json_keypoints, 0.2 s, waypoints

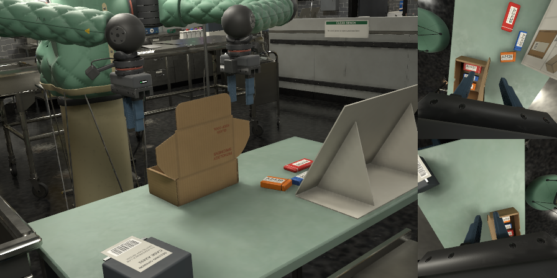R 915 -78 243, -1 0 -100, -97 -26 2, 26. L 828 250 244, -1 0 -100, 96 28 -1, 55. Base. Camera 1934 -335 504, -88 38 -28, 41 91 -6
{"right": {"points": [916.6, -77.0, 363.2, 937.2, -71.5, 242.8, 892.6, -83.6, 243.5]}, "left": {"points": [829.1, 250.4, 364.2, 864.2, 260.4, 243.9, 791.9, 239.4, 244.6]}, "base": [0.0, 0.0, 0.000]}

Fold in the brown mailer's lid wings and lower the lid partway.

{"right": {"points": [904.0, -15.4, 337.1, 925.3, -9.8, 216.7, 879.3, -22.3, 217.4]}, "left": {"points": [829.3, 251.8, 322.5, 853.5, 258.8, 202.3, 803.4, 243.9, 202.7]}, "base": [-0.1, 0.1, 0.001]}
